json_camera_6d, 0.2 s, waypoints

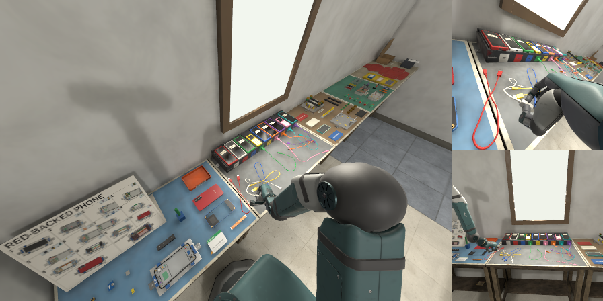R 164 239 784, -25 54 80, 32 -74 60, 0, tips 17 36 106, 19 55 108, 6 44 63. Base. Head 52 50. Camera 825, 0 -64 -77
{"arm": {"position": [0.164, 0.239, 0.784], "rotation": [-0.914, -0.405, -0.016, 0.315, -0.735, 0.600], "gripper": 0.000, "thumb": [0.017, 0.036, 0.106], "index": [0.019, 0.055, 0.108], "middle": [0.006, 0.044, 0.063]}, "base": [0.000, 0.000, 0.000], "head": [0.908, 0.873]}

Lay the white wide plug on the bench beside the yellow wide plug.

{"arm": {"position": [0.164, 0.239, 0.785], "rotation": [-0.914, -0.406, -0.017, 0.315, -0.734, 0.602], "gripper": 0.001, "thumb": [0.019, 0.051, 0.098], "index": [0.021, 0.041, 0.099], "middle": [0.006, 0.044, 0.063]}, "base": [-0.016, 0.000, -0.001], "head": [0.908, 0.873]}
